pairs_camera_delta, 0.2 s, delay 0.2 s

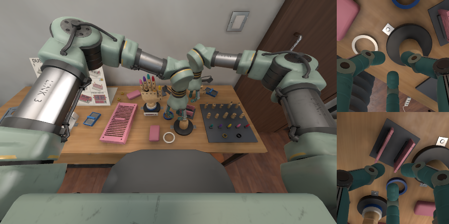R 121 -79 644, 0 61 79, -36 74 -57, 26, tips 0 -21 147, 18 10 146, -18 10 146. L 41 16 572, 0 62 79, 34 -74 58, 26, tips 0 21 147, 18 -10 147, -18 -10 146. Base. Head 0 52. Camera 591, 0 -61 -79

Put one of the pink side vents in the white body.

R: position x=-1 y=+0 z=+0 rotation rx=+0.0 ry=+0.1 rz=-0.1 grip=+1 thumb thumb_x=+0 thumb_y=+1 thumb_z=+0 index index_x=+0 index_y=+0 index_z=+0 middle middle_x=+0 middle_y=+0 middle_z=+0 | L: position x=-1 y=+0 z=+0 grip=+1 thumb thumb_x=+0 thumb_y=-1 thumb_z=+0 index index_x=+0 index_y=+0 index_z=+0 middle middle_x=+0 middle_y=+0 middle_z=+0 | base forward=+3 left=-9 turn_left=+0.3
